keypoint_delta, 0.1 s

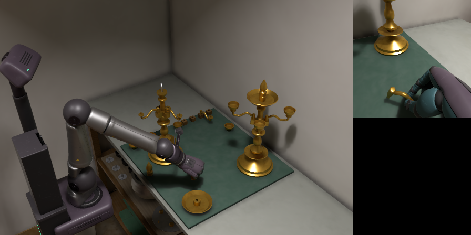R 49 1189 1254, 9 88 47, 94 8 -33, 0, tips 15 36 125, 16 55 126, 6 44 65, -10 41 58, -22 41 53. Base. Camera 1258, -2 59 81, 100 3 0

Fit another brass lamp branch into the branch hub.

R525488510478504490480503499t503509497i502491497m500501499r500500500l501500500 B500500500
